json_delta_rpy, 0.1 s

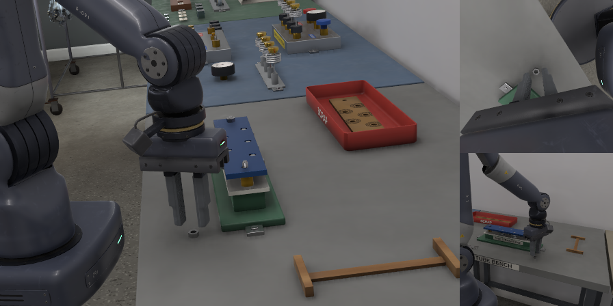R 365 -116 30, 0 0 -100, -99 15 0, 24. Base. Camera 620 -1034 454, -19 92 -34, 98 17 -9

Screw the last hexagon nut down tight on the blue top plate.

{"arm": {"position": {"x": 0.0, "y": -0.4, "z": -8.2}, "rotation": {"roll": 0.0, "pitch": -0.2, "yaw": -0.4}}}
